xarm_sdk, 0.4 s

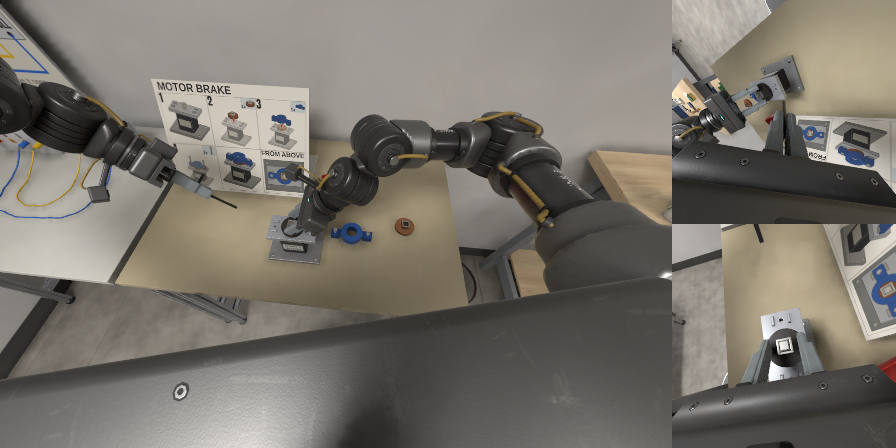R 427 51 979, 16 62 -77, 97 -25 0, 36. L 466 214 1078, -9 -60 -80, 74 49 -45, 5. Base. Head -8 59. Camera 117 -9 1467, 51 -8 -86, -15 -99 0
right.set_servo_cartesian([427.2, 50.6, 979.1, -179.9, -39.9, 75.4])
right.set_gripper_position(280)
left.set_servo_cartesian([465.7, 213.8, 1078.2, -150.4, 23.4, 136.3])
left.set_gripper_position(36)
base.move(0.0, 0.0, 0.0)
head.move(-8.4, 59.0)

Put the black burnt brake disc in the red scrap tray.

right.set_servo_cartesian([427.5, 50.9, 977.4, -179.9, -39.9, 75.4])
right.set_gripper_position(2)
left.set_servo_cartesian([465.7, 213.6, 1078.3, -150.4, 23.4, 136.3])
left.set_gripper_position(0)
